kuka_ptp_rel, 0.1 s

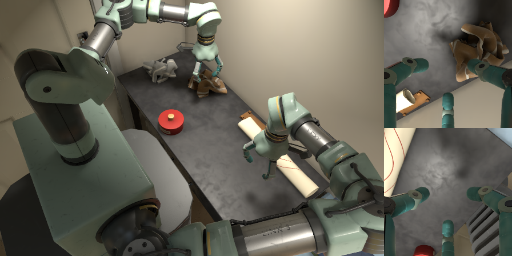R joints 106 29 -107 110 -107 92 49, 455 -110 999, 0 0 -100, -100 -2 0, 59, tips 0 -37 147, 32 19 147, -33 19 147. L joints 98 49 -101 88 -117 102 92, 543 322 984, 1 0 -100, 9 100 0, 61, tips 0 39 146, 34 -19 146, -33 -19 146. Torso joints 389. Base. Camera 36 -342 1732, 34 50 -80, 84 -55 2

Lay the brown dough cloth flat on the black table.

R: PTP_REL {A1 0.01, A2 0.03, A3 0.01, A4 0.10, A5 -0.01, A6 0.01, A7 0.07}
R: GRIP(59.7)
L: PTP_REL {A1 -0.11, A2 1.03, A3 0.27, A4 -0.47, A5 -0.06, A6 0.16, A7 1.69}
L: GRIP(68.3)
L: SET_thumb({thumb_x 0.0, thumb_y 1.2, thumb_z 0.0})
L: SET_index({index_x 1.2, index_y -1.2, index_z 0.0})
